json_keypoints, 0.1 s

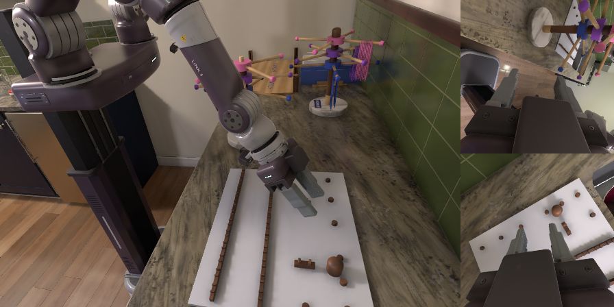R 603 -363 127, 58 -18 -80, -38 -92 -6, 42. L 258 265 203, 38 -67 -64, 12 -66 75, 66. Base. Camera 537 -739 508, -18 80 -57, 98 14 -11
{"right": {"points": [533.6, -341.1, 222.9, 614.6, -334.1, 129.5, 591.5, -391.2, 125.5]}, "left": {"points": [212.7, 345.3, 280.8, 262.9, 237.3, 235.5, 252.6, 293.6, 171.3]}, "base": [0.0, 0.0, 0.000]}

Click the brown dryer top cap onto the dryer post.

{"right": {"points": [538.9, -381.4, 183.0, 625.7, -375.7, 94.8, 606.7, -434.4, 93.9]}, "left": {"points": [212.8, 345.3, 280.7, 262.8, 237.2, 235.4, 252.6, 293.5, 171.2]}, "base": [0.1, 0.1, 0.000]}
